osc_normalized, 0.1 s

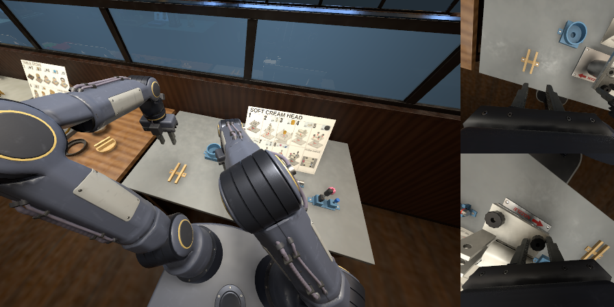R 396 127 169, 0 0 -100, -61 79 0, 37. L 374 382 282, 0 0 -100, 23 -97 0, 36. Base. Camera 44 23 743, 58 17 -79, 28 -96 0

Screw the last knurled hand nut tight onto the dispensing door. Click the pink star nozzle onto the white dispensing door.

[-0.003, 0.003, 0.029, 0.000, 0.000, 0.000, 0.33, 0.000, 0.000, 0.000, 0.000, 0.000, 0.000, 0.34, 0.000, 0.000, 0.000]
